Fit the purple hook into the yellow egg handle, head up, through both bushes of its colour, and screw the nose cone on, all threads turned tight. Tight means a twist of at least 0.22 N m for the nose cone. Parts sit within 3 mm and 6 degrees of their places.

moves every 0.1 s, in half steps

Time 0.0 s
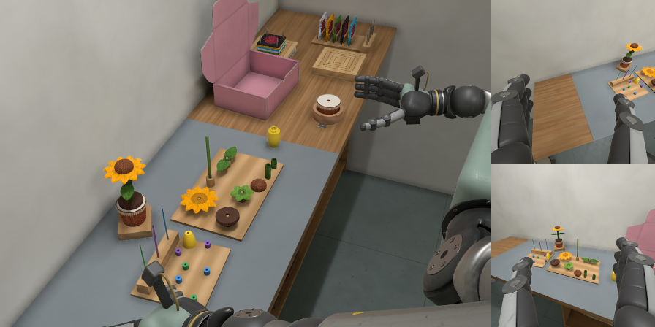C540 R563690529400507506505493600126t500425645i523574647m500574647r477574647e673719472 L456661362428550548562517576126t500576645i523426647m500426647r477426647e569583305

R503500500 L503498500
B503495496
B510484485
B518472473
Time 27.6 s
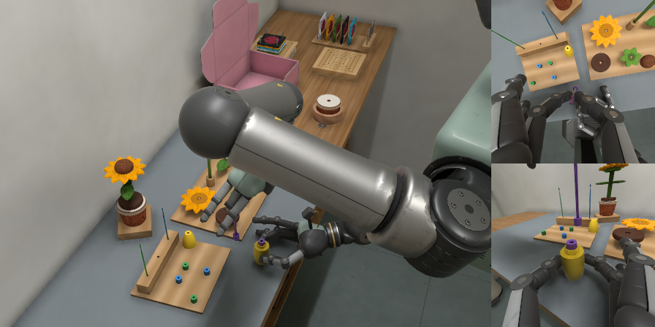C540 R505754476402517487487499599028t500476644i523578645m500522646r477578645e646728463 L490719477467593515561510578000t500510644i523422645m500492646r477422645e487614411

L575480493501530501500
L564486492499524501500
L547494495500518500500
L528500498500512500500
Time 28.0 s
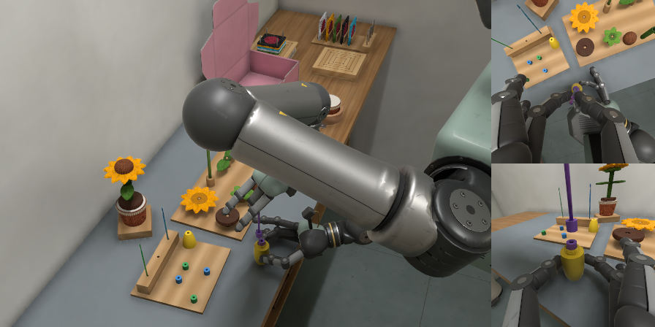C540 R505754476402517487487499599028t500476644i523578645m500522646r477578645e646728463 L502717476469593520573510567000t500510644i523422645m500492646r477422645e488612411

L514504498500506500500
hold
L503500500
hold
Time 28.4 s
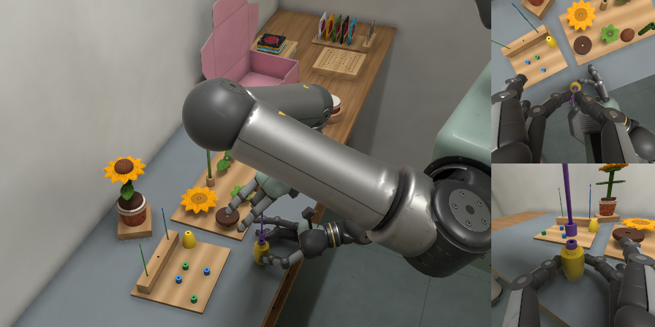C540 R505754476402517487487499599028t500476644i523578645m500522646r477578645e646728463 L503717476469593521574510566000t500510644i523422645m500492646r477422645e488612412

hold
L501502499
L501506499
L501508499
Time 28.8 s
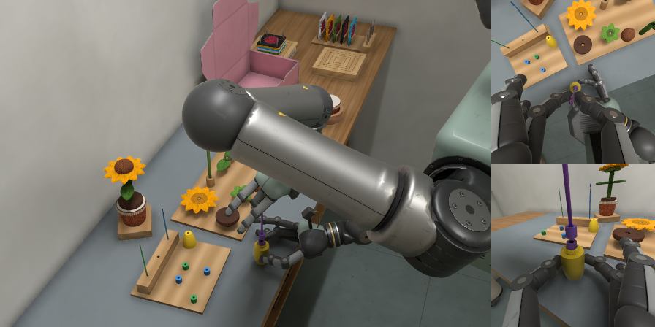C540 R505755476402517487487499599028t500476644i523578645m500522646r477578645e646728463 L503718476469593521574510566000t500510644i523422645m500492646r477422645e488612412

L501508499
L501508499
L501506499
L501504501
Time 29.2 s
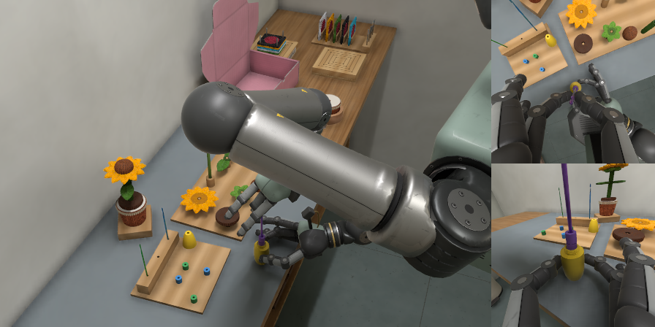C540 R505755476402517487487499599028t500476644i523578645m500522646r477578645e646728463 L503720476469593521574510566000t500510644i523422645m500492646r477422645e487614412

L501502501t500495498m500508497
L501500499501506501500t500498499m500503499
L501500499501510501500t500501500m500499500
L501500499500512500500
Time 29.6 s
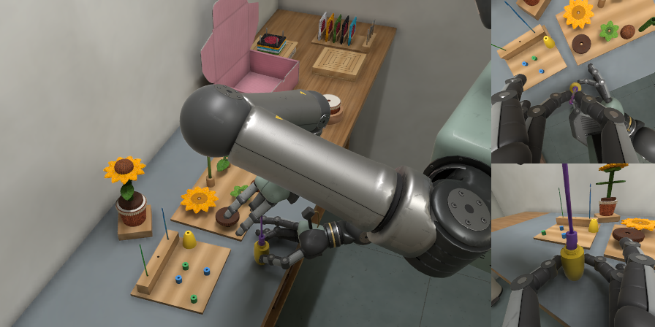C540 R505755476402517487487499599028t500476644i523578645m500522646r477578645e646728463 L503720476470593523577510563002t500511645i523422645m500491647r477422645e487614411

L501500499500514500500t500501500m500499500
L501498499500510500500t500501500e500496492
Lt500504500m500497500
Lt500508500i500492496m500492500r500492496
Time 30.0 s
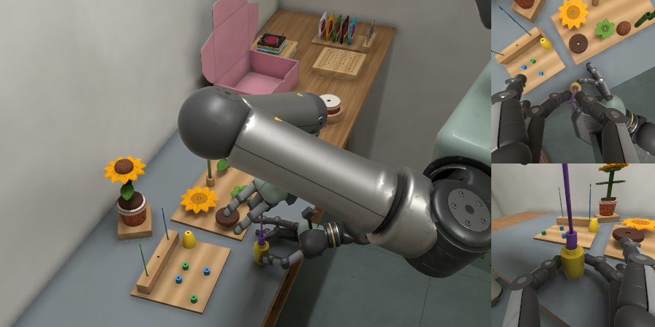C540 R505754476402517487487499599028t500476644i523578645m500522646r477578645e646728463 L503720476471593524581510558006t500513645i523422645m500489647r477422645e487614409

Lt500509500i500486492m500491500r500486492
Lt500506500i500484491r500486492
Li500487491r500487491
L501500499499500499500i500488491r500489491
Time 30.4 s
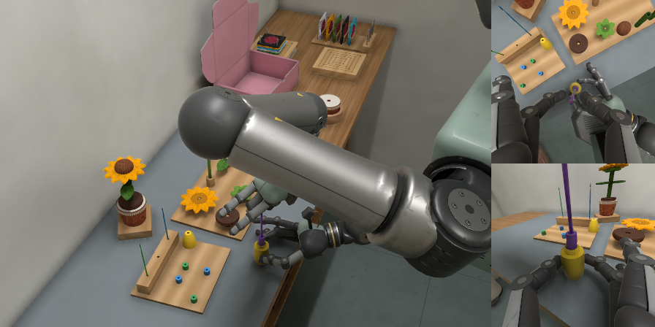C540 R505754476402517487487499599028t500476644i523578645m500522646r477578645e646728463 L503720476471593524581510558021t500520645i523405635m500481647r477406636e487614410

L500506500497500494500t500504500i500495496m500496500r500490492
L499512501496500487500t500507500i500492493m500493500
L499518501492502480500t500510500i500496496m500490500
L499520501490502474500t500512500i500496497m500489500
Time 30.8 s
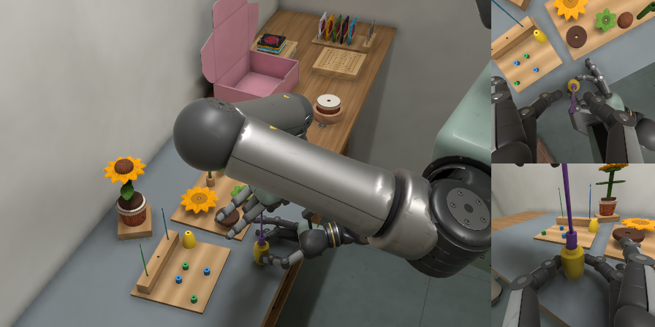C540 R504754476402517487487499599028t500476644i523578645m500522646r477578645e646728463 L503724476482596520582504557035t500527645i523400632m500474647r477398629e485616407

L497522500488502473500t500513500i500497497m500488500
Rt500511497 L496524501488502473500t500513500m500489500
L496524501488502473500t500509500i500498498
L499522501490500474500
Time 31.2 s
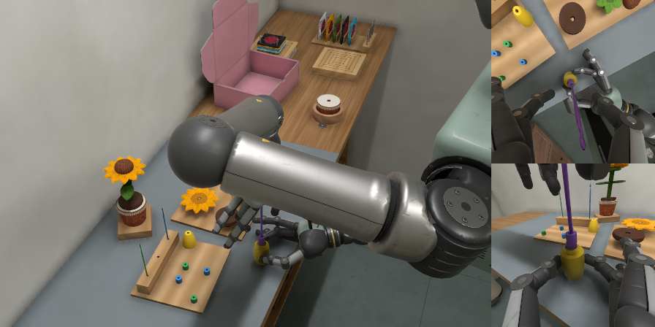C540 R504755476402517487487499599029t500476644i523578645m500522646r477578645e646728463 L502729476503599511582491557059t500539645i523397629m500463647r477398629e483622405

L499518501492500480500
L500512500496502487500
L501504499497500494500
L501500499499500499500
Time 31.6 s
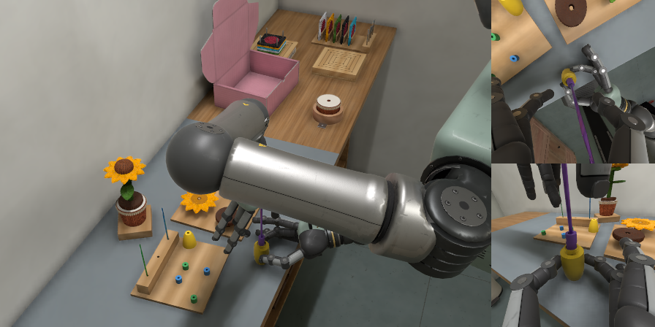C540 R504754476402517487487499599029t500476644i523578645m500522646r477578645e646728463 L502731476511599508581486557061t500540645i523397629m500462647r477398629e482625405

hold
hold
L501506501
L503514500
L503522500
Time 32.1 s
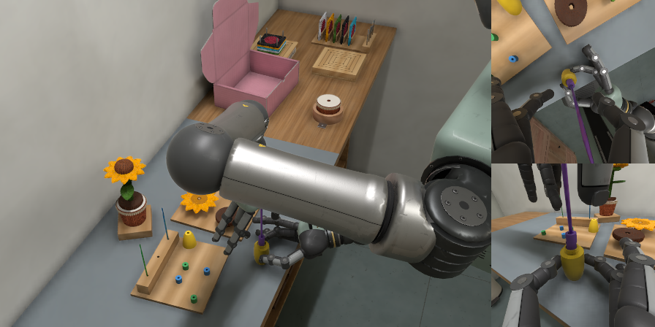C540 R505755476402517487487499599029t500476644i523578645m500522646r477578645e646728463 L502733476511599508581486557061t500540645i523397629m500462647r477398629e482626406

L503524500
L501522501
L503516500
L503518497
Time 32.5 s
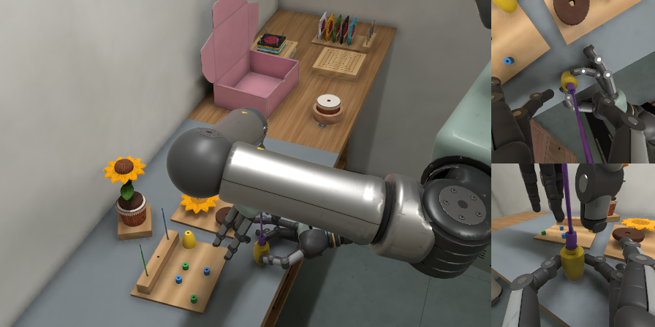C540 R505754476402517487487499599029t500476644i523578645m500522646r477578645e646728463 L502737477511599508581486556061t500540645i523397629m500462647r477398629e481629407

L501520499
L501524499
L501528499
L502530496
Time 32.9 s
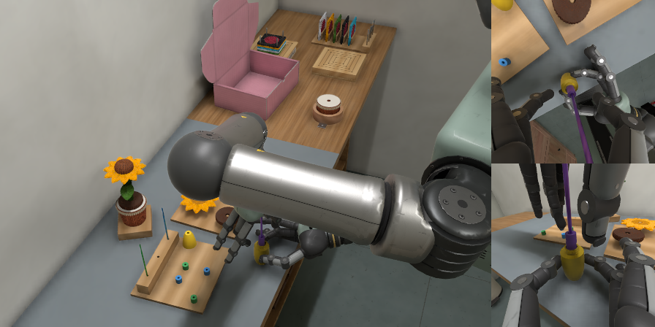C540 R505754476402517487487499599029t500476644i523578645m500522646r477578645e646728463 L502741477511599508581486556061t500540645i523397629m500462647r477398629e481631408

L502530496
L503526497
L503522497
hold
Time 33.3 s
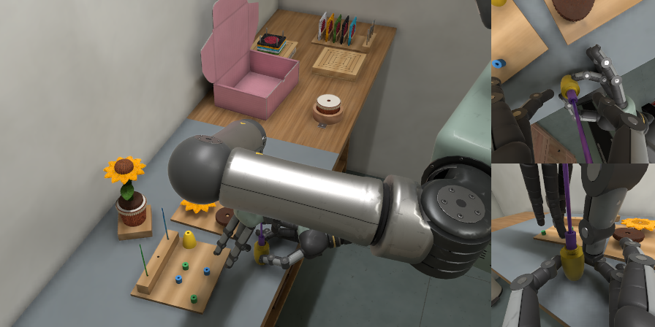C540 R505754476402517487487499599029t500476644i523578645m500522646r477578645e646728463 L502745477511599508581486556061t500540645i523397629m500462647r477398629e481634409

hold
hold
L502512496
L502516496
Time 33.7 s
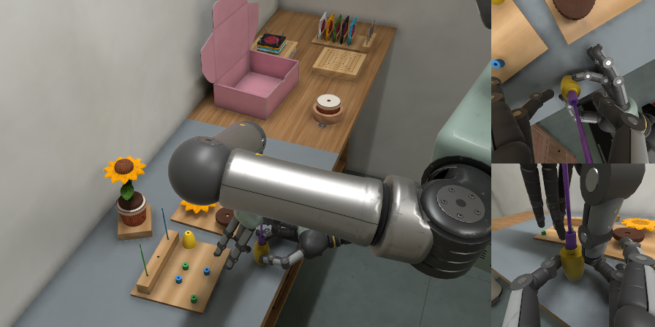C540 R505754476402517487487499599029t500476644i523578645m500522646r477578645e646728463 L502746477511599508581486556061t500540645i523397629m500462647r477398629e481634409

L502522493
L502526493
L503530494
L502532496
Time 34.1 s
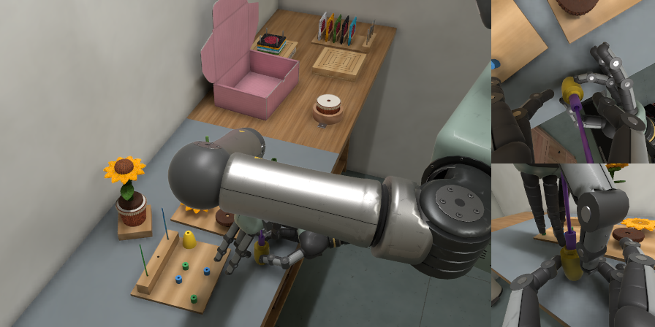C540 R505754476402517487487499599029t500476644i523578645m500522646r477578645e646728463 L502750476511599508581486556061t500540645i523397629m500462647r477398629e481637409

L502534496e501518510
L503532497e501516510
L503528497e502516511
L501524499
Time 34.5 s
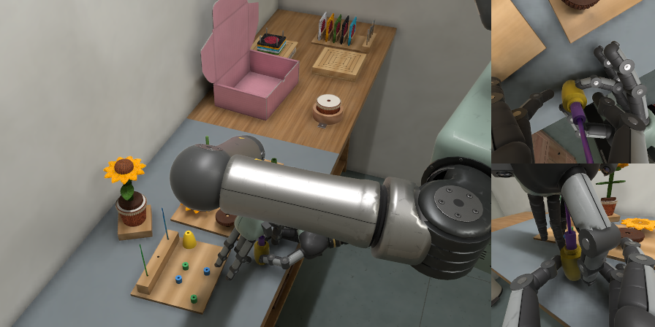C540 R505754476402517487487499599029t500476644i523578645m500522646r477578645e646729463 L502754476511599509581486556061t500540645i523397629m500462647r477398629e481639410

L502520496
hold
L502522493
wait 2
L505508490
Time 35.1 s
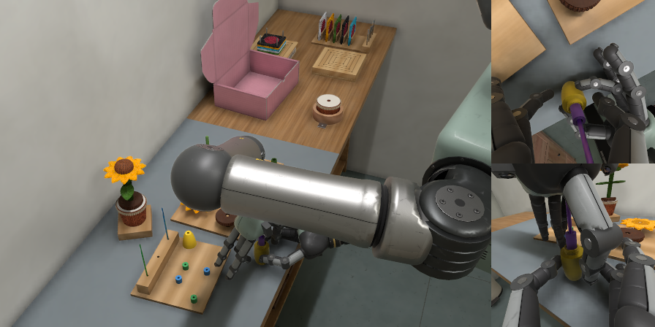C540 R505755476402517487487499599029t500476644i523578645m500522646r477578645e646728463 L502754477511599509581486556061t500540645i523397629m500462647r477398629e481639411

L506498486
L509494483
L513490482
L512482486
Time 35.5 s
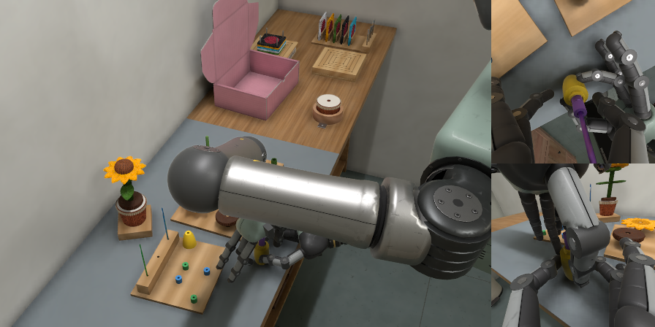C540 R504755476402517487487499599028t500475644i523578645m500522646r477578645e646729463 L504753473511599508581486556061t500540645i523397629m500462647r477398629e481638408

L506470495
L503450497
L504430496t500498500m500502500
L504412496t500495500m500505500
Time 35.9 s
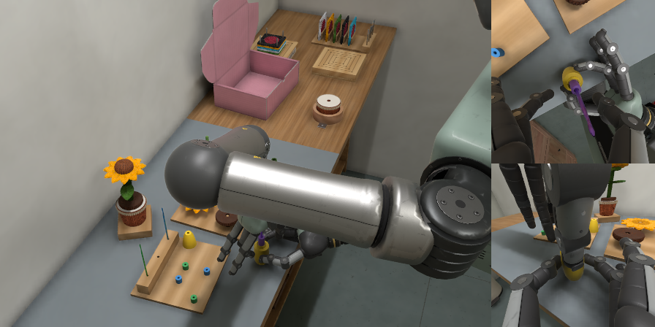C540 R504755476402517487487499599028t500475644i523578645m500522646r477578645e646728463 L504743472511599508581486557061t500540645i523397629m500462647r477398629e481632405

L503402494499498501500
L494406500497494503500t500495500m500505500e511438482
L484416504497488506500t500495500m500505500
L470432512497480508500t500499500m500502499
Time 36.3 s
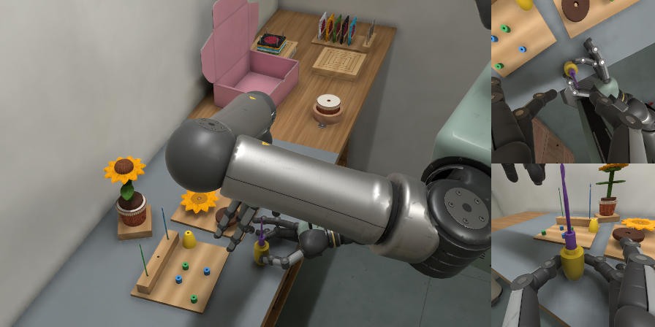C540 R505755476402517487487499599028t500475644i523578645m500522646r477578645e646728463 L503723472508599508579489561050t500535645i523397629m500467647r477398629e483619401

L458446517495474513500t500495499i500503502m500508498r500502502
L453464520494470514500t500499500i500500501m500501500r500500499
L447476522495468515500t500498500m500502500
L447490522497468517500m500498501
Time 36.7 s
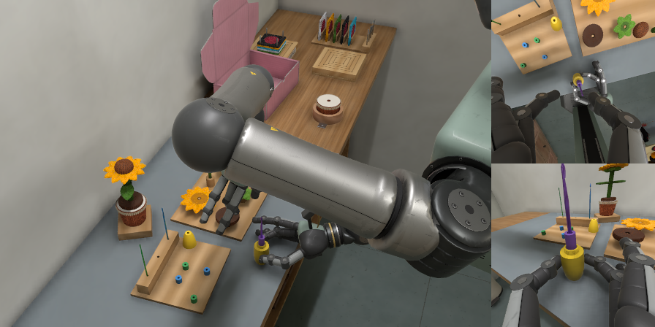C540 R505755476402517487487499599028t500475644i523578645m500522646r477578645e646728463 L492714476497600505564498577044t500533645i523398630m500471646r477400631e485614404

L447500522499468517500t500499500r500496497
L447514522501466518500r500496496
L444524522501466518500
L447538522501468518500r500499499
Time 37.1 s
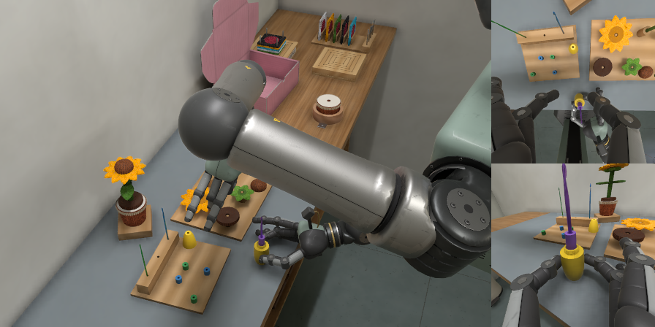C540 R505755476402517487487499599029t500475644i523578645m500522646r477578645e646728463 L479717481483599502543505590044t500532645i523398629m500470647r477398629e487616412

L447548522504468519500
L448560521504468519500e505538547
L447570519505468517500
L453576520505472517500
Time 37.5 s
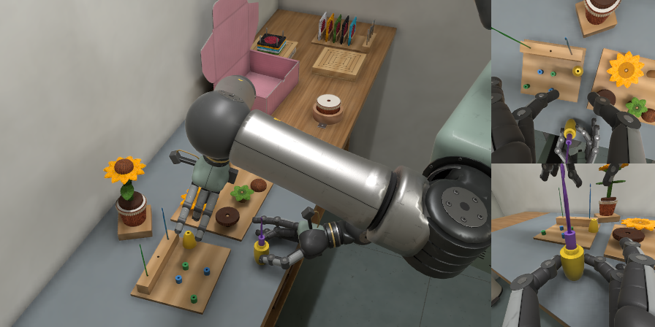C540 R505755476402517487487499599029t500475644i523578645m500522646r477578645e646728463 L467729486471596498519507598044t500532645i523398629m500470647r477397629e487624422

L458576517507476516500
L471568513505484512500
L481554506503490509500
L491534503503494506500e498542507
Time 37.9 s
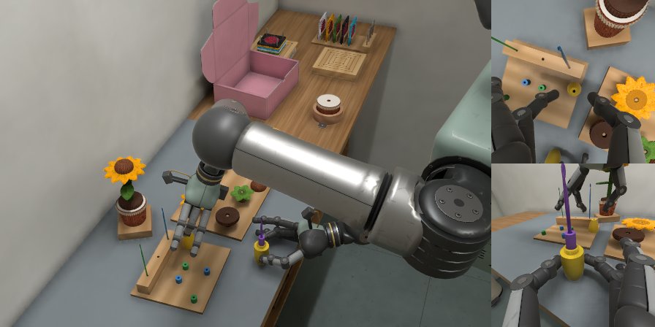C540 R504755476402517487487499599029t500475644i523578645m500522646r477578645e646728463 L460744488463593496505506600044t500532645i523398629m500470647r477397629e489636429

L499518501e496530498
L501508499e497516497
hold
hold
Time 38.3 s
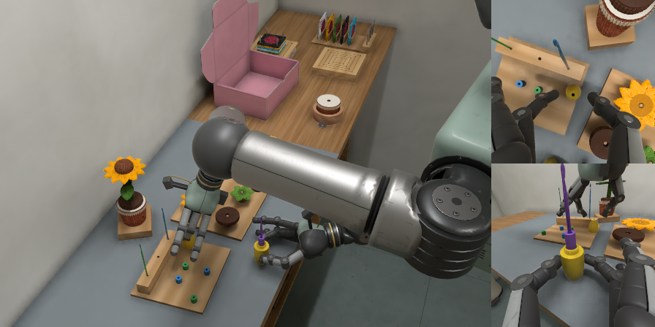C540 R505755476402517487487499599029t500475644i523578645m500522646r477578645e646728463 L459747489462592497504505600044t500532645i523398629m500470647r477397629e488640429

hold
L501502499
L501508499
L503518500
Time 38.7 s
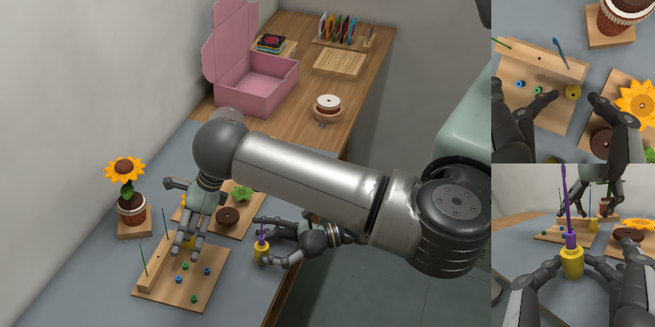C540 R505755476402517487487499599029t500475644i523578645m500522646r477578645e646728463 L459748488462592497504505600044t500532645i523398629m500470647r477397629e488640429

L503528500
L504534499
L503534500t500499500m500502500
L501526499t500495500m500505500
